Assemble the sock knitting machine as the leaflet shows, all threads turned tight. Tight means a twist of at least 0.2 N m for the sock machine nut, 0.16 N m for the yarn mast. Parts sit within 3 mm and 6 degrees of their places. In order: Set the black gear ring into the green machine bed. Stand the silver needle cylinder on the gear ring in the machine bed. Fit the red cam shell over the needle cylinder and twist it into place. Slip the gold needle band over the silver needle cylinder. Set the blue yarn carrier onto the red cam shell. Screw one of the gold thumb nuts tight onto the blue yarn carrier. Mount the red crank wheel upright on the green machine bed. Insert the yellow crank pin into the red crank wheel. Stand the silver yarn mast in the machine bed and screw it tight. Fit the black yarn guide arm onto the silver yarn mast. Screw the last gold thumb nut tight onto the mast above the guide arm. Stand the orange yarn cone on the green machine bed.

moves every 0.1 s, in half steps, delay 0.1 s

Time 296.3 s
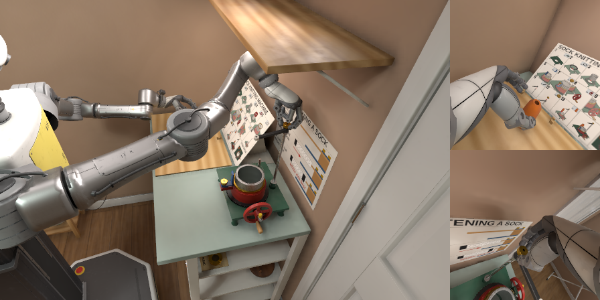C541 R557629432510599491581487442019t516533634i526568635m507567634r489545562e481603378 L464691540578557477471500404068t512491633i526407635m507407635r489457571e332671504

R500500496500468500500m500500499e540526444
R497502490500446500500i500501500m500499499e558554414
R495498491502438499500t500499500i500502500m500500499e550558412
R496496493502426499500t500499500m500501500e545546403
R496498493501404502500t500499499m500501500e547534384
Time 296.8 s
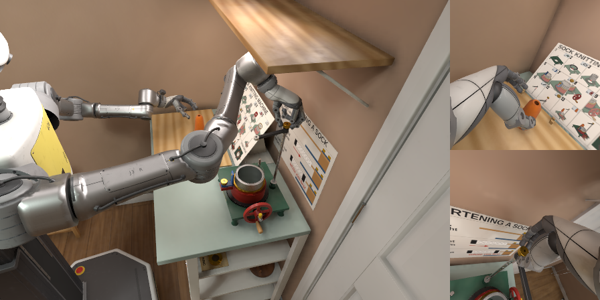C541 R557629433514599496595485474024t515530634i526570635m507569634r489544564e489610366 L464691540578558477471500404068t512491633i526407635m507407635r489457571e331671504

R497498490499388503500
R499498489501380502500
R500498491503380501500
R500498491503380501500t500500501i500501500m500501501r500500504
R501496493504404500500t500501501i500498500m500499501r500500507
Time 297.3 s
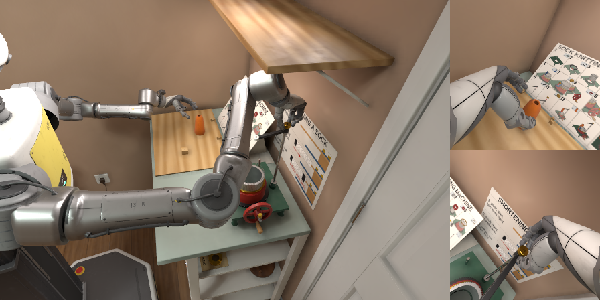C541 R557629432512599506581487557025t515529633i526570635m507570634r489544564e497616338 L464691539578557477471500404068t512491633i526407635m507407635r489457571e331670504

R503494496504448500500t500502501i500496500m500497501
Rt501504500
R498496496i499500500m500499500
Rt501511497i499497499m500497498r500500498
Rt501517495i499494498m500494497r500500497
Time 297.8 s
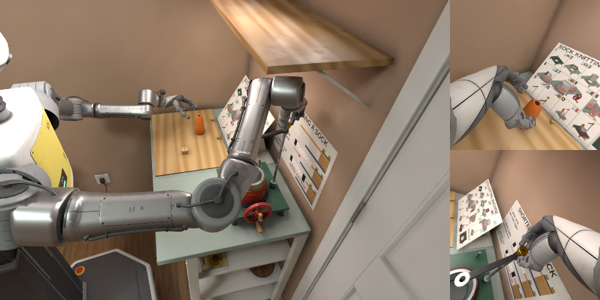C541 R558629432508599512550486586022t515531634i525569635m507568635r489544571e498615334 L464691540578557477471500404068t512491633i526407635m507407635r489457571e331670504

Rt501514496r500500497
R496496497500526500500t501515496i499491497m499492497r500500497
R496498500500570500500t501515496r500500497
R496498500500604500500t501515495r500500497
R495496503500616500500t501517495i498491498r500500497
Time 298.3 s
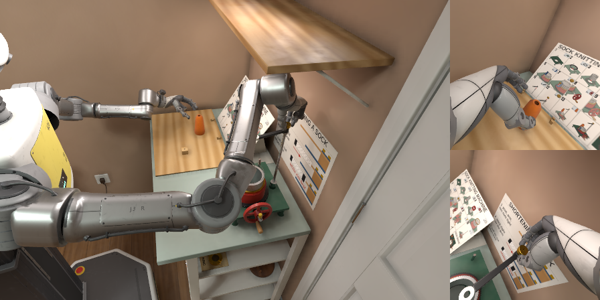C541 R557629431510599509573486567018t516533634i526568635m506567634r489544566e498616334 L464691540578558477471500404068t512491633i526407635m507407635r489457571e331670504

R496498505499620498500t501518494i498490497m500493497r500501497e475482606
R498498505499620498500t501517494r500501497
R499496503498608496500t501517495i499491497
R499496503496588497500t501517495i499493498m501495498r500501498
R499498503497572499500t500517495e440452616
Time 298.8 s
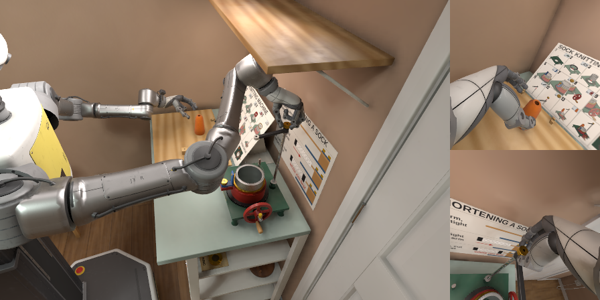C541 R557629432513599498598487483018t516532634i525567635m506566634r489545562e492612359 L464691540578558477471500404068t512491633i526407635m507407635r489457571e331670504

R500498500497564499500t500514496i499495499m500496499e427440617
R499496498499544498500t500506498i500498499m500498499
Rt500499500i500501500m499500500r500499501
R499498498499486498500
R497500495500460500500t500499500i500501500m500500499e548536433
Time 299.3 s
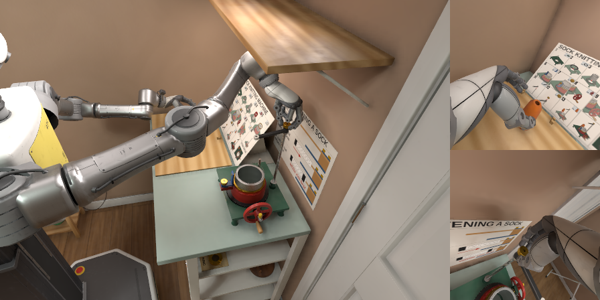C541 R558629433511599491580486442021t515531634i526568635m506568635r489545561e479603381 L464691540578557477471500404068t512491633i526407635m507407635r489457571e332670504

R495500491500444500500t500499500i500501500e553556417 Le504502503
R495498491500438500500t500498500i500502500m500501499e542552418
R496498493500420500500i500502500
R496498493501400502500t500499500
R499500489501384502500
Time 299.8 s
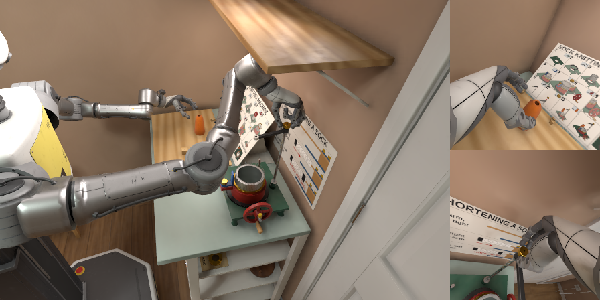C541 R557629433515599497598485486025t515529634i526570635m506569634r489545562e492613359 L464691540578557477471500404068t512491633i526407635m507407635r489457571e331670504

R499500489501380502500
R500500491501380502500m500501500r500500502e517502414
R501498493504384503500t500501500m501502501r500499510e512488450
R502494495505418502500t501504500i500497500m501498501
R499494498504460500500t501505500i500501500
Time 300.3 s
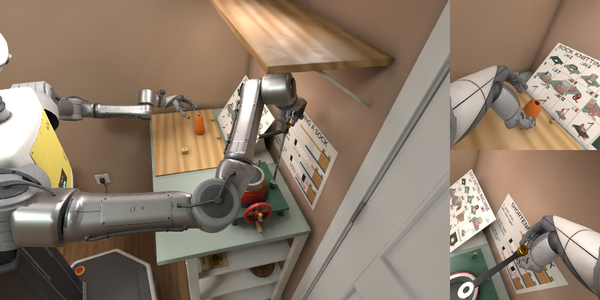C541 R558629431509599510557487581026t515529634i526571635m506571635r489543568e498617335 L464691540578557477471500404068t512491633i526407635m507407635r489457571e331670504

hold
R498498496501502502500t501509498i499497499m500497498r500500499
R498500496501540502500t502520493i498490497m500492496r500500497
R497500499500584500500t503527489i498486496m499488494
R495498503499610498500t502525490r500500497
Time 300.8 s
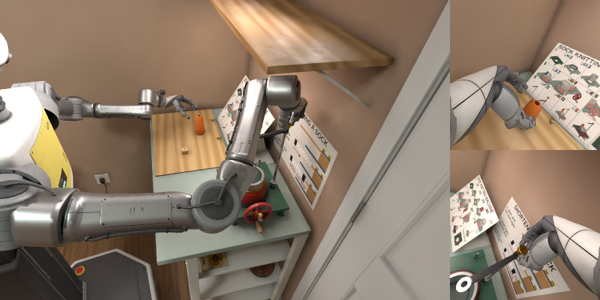C541 R558629431509599510564486576018t516534633i525569634m507568634r489544569e498617334 L464691540578558477471500404068t512491633i526407635m507407635r489457571e331670504

R496498505499618498500t502524491r500500497
R498498505499620498500t502524491m500490496r500500497
R500498504499620498500t502523492m500491497r500500497e457466635
R499498503499602498500t501522492i498490497m500493497r500501497
R501498502498582496500t501520493i499491498m500494498r500501497e448454614
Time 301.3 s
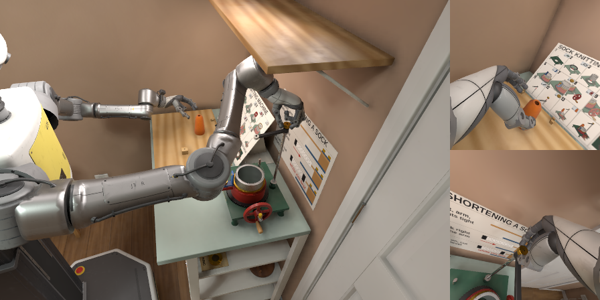C541 R557629432513599498598487485017t516534634i526568634m506566634r489544565e493614356 L464691540578557477471500404068t512491633i526407635m507407635r489457571e332670504

R501500502497570499500t501518494i499492498r500501497e439442610
R502498499497560499500t500513497i499495499m501496499e426438612
R502496499499538498500t500504499i499499499m500499499r500500501
R499498498501510497500t500501500i500501500m500500499
R498500496501476497500t500500499i500501500m500500499
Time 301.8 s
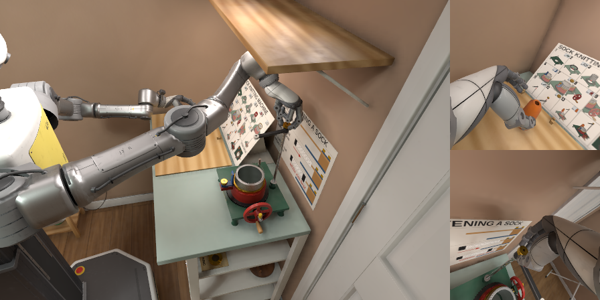C541 R557629432510599491580487441020t516532634i525568635m506567635r489545562e479602381 L464691540578557477471500404068t512491633i526407635m507407635r489457571e332670504

R499500494500452500500i500501500m500500499e554548423 Le503500501
R498498492500440500500t500499500i500501500e547558423
R496498493500432500500t500499500i500502500m500501500
R496496493500412500500i500501500
R497498490501392502500i500499500m500501500
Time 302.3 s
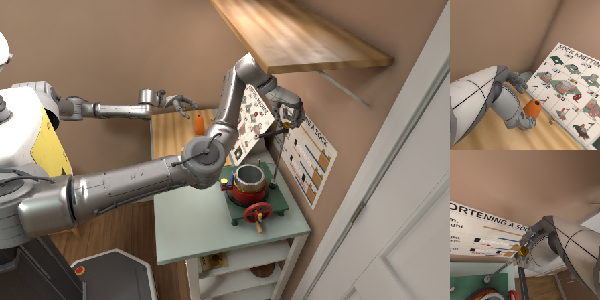C541 R557629433514599496598486484024t515530634i525571635m506569634r489545563e490612363 L464691540578557477471500404068t512491633i526407635m507407635r489457571e331670504

R498498488503382501500i500499500e536526381
R501498488503380501500e525510398
R501496493503380501500t500499500r500499502e514498429
R500496496503394501500t500501501i500500501m501500502r500499508
R500494496504436500500t500503501i500502501m501498502
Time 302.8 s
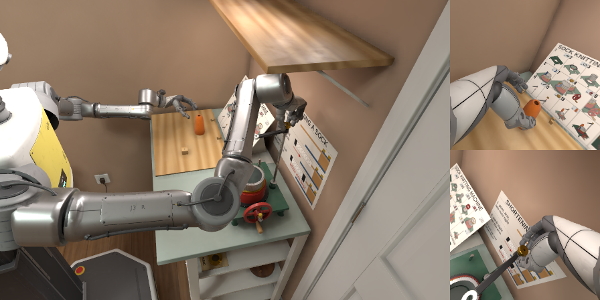C541 R557630432510599509565487575025t515530634i525570635m506570634r489544565e498617336 L464691540578558477471500404068t512491633i526407635m507407635r489457571e331670504

R498496496503474501500t501504501m501497501
Rt500505499i500496499m500498499r500500501
Rt501511496i499492498m500496497r500500497
Rt501514496i499491498m500494497
Rt501512497i499494499r500500497
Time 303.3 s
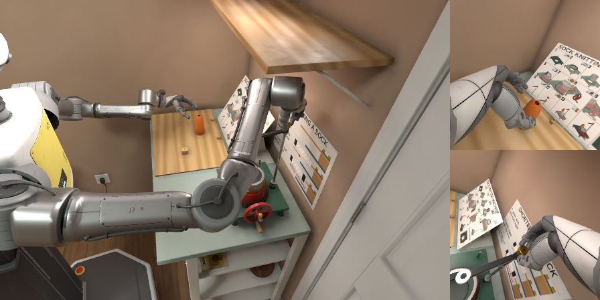C541 R557630432508599511549486586020t516533634i526569635m507569635r489544570e498616334 L464691540578557477471500404068t512491633i526407635m507407635r489457571e331670504

R498496496502514499500t501512497i499494499m500494498r500500497
R496498497500556500500t501512497i499494498r500500497
R496498500500596500500t500510497i499495498m499495498r500500497
R496498502500616500500t500510497r500501497
R497498504499620498500t500511497r500501497
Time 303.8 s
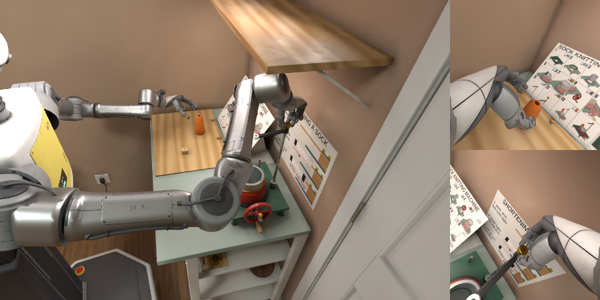C541 R557630432511599507582487556019t516533634i525568635m507568635r489544565e498617336 L464691540578558477471500404068t512491633i526407635m507407635r489457571e331670504

R499498503499620498500t501512496i499494498m500494498r500501497
R499496503498614496500t501515495i499493498
R498496501496594497500t501516495r500501498e448456628
R498498501497576499500t501518495e446444611
R500498500497566499500t501518495m500494498r499502499e433438611
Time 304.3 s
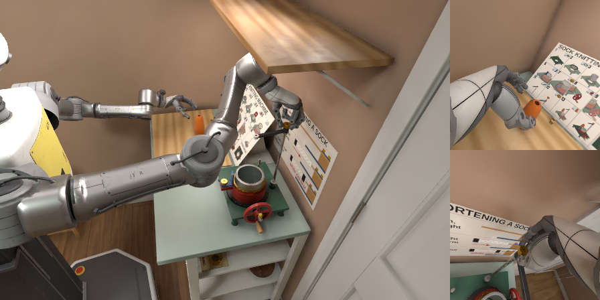C541 R557630432513599496595487473019t516532634i525567635m506567635r489545561e490612364 L464691540578558477471500404068t512491633i526407635m507407635r489457571e332670504

R499496498499552498500t500509498i500497499m500497499r500501500
R498496496499528498500t500499500i500501500m500499500r500499501
R498498496500496500500m500500499
R499500494500464500500t500499500m500500499
R497500490500444500500t500499500i500501500m500500499e558552414
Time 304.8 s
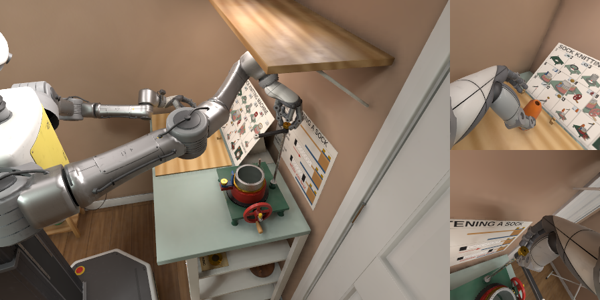C541 R558629433511599491583486446022t515531634i525568635m506569635r489545561e480603380 L464691540578557476471500404068t512491633i526407635m507407635r489457571e332671504

R495498491500438500500t500499500i500502500m500501500e546552416
R496498493501424502500t500499499m500502500e544546408
R497498495501402502500e545538385
R499500489501386502500
R501498488501380502500t500500501i500501500m500501500r500499505
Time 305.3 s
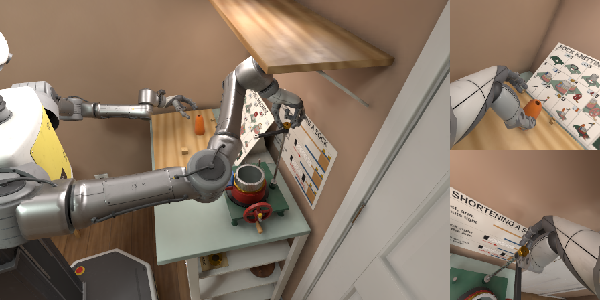C541 R557629433514599500598486511025t515529633i525570635m506571635r489545561e493615354 L464691540578557476471500404068t512491633i526407635m507407635r489457571e331670504

R499500489501380502500t500500501i500502501m500502501r500499506
R501498493503380501500t500499501m500501501r500499509
R500496496504408500500t500502500i500498500m500497500
R501494497505452502500t501505500i500495500m500495500
Rt501510498i500495499m500496499r500501500
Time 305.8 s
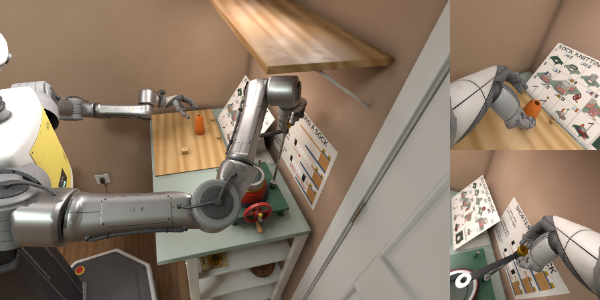C541 R557630432508599511551486585025t515530634i525571635m506570635r489544571e498617335 L464691540578558477471500404068t512491633i526407635m507407635r489457571e331670504

R498498496501500502500t500501500i500499500m500499500r500500501
R496498497500530500500t500504499i500497499m500498499r500499500
R496498497500574500500t501512497i499493498m500494498r500500498
R496500500500606500500t502519494i498489497m500490496r500500497
R495498503501618497500t502519494r500500497e486492576
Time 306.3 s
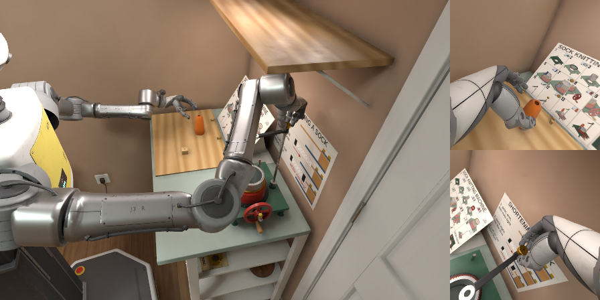C541 R557630431510599509575487565019t516533634i526568635m506567635r489544570e498617335 L464691540578558477471500404068t512491633i526407635m507407635r489457571e331670504

R497498504499620498500t501517495m500492497r500500497
R500498504499620498500t501515495i499491497m500493497r500500497
R499498503497606499500t501515496i499493498m500495498r500500497
R499498503496586497500t501514496i499494498r500501497e446456624
R498498501497570499500t501513497i499495499m500496499r500501497e442444608 Le503502501
